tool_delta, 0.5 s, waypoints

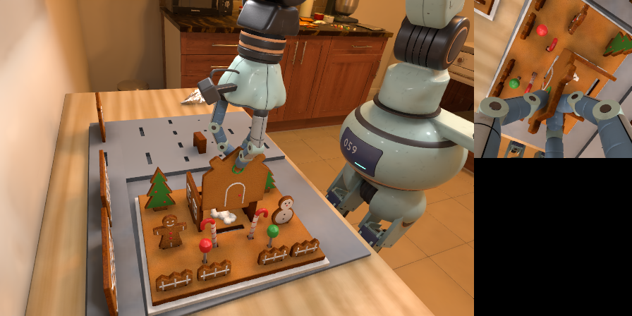R 27 248 387, -8 100 -6, -35 3 94, 4, tips 0 -13 146, 6 5 143, -6 5 143. Base. Camera 447, 5 55 83, 100 -10 0

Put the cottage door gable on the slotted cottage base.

R496506551501501500496t500513493i490493494m511492493
